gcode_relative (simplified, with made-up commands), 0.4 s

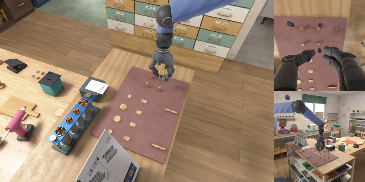R 739 -443 149, -5 -4 -100, -96 -27 6, 24, tips 0 -24 177, 15 22 178, -15 22 178. Base. Camera 366 212 909, 41 -49 -77, -75 -66 2

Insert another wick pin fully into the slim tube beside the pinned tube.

G91 G1 X0.0 Y0.0 Z0.0 A0.0 B0.0 C0.0 S13.3
M100 (thumb) 0.0 5.1 0.0
M100 (index) 0.0 -4.9 -0.3
M100 (middle) 0.0 -5.1 0.0
